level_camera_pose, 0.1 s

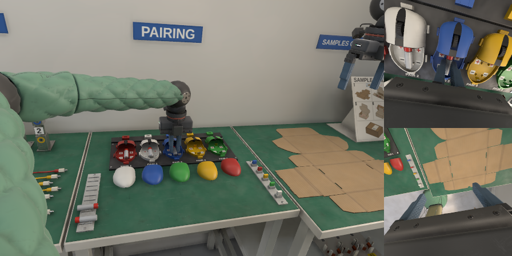R 494 162 677, 0 100 0, 96 0 27, 110. L -28 466 756, 0 100 0, 97 0 23, 13. Base. Camera 494, 3 45 89, 100 -8 0
R623541419500600500596500527110 L493617439500600500597500523013 B500500500

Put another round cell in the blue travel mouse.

R624541419500600500596500527110 L493617439500600500597500523025
